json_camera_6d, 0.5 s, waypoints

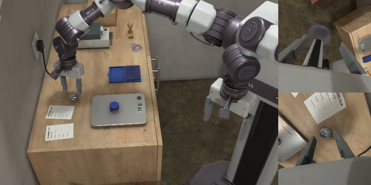R -277 -4 1349, -1 79 61, -95 -20 24, 55. L 242 94 918, 2 72 69, -75 -45 49, 104. Camera 971, -1 -72 -69
{"right": {"position": [-0.277, -0.004, 1.349], "rotation": [-0.316, 0.580, -0.751, -0.949, -0.203, 0.242], "gripper": 0.055}, "left": {"position": [0.242, 0.094, 0.918], "rotation": [-0.663, 0.525, -0.534, -0.748, -0.448, 0.489], "gripper": 0.104}}

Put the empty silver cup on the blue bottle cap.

{"right": {"position": [-0.277, 0.022, 1.376], "rotation": [-0.323, 0.576, -0.751, -0.946, -0.214, 0.242], "gripper": 0.055}, "left": {"position": [0.242, 0.094, 0.918], "rotation": [-0.663, 0.524, -0.534, -0.748, -0.449, 0.488], "gripper": 0.104}}
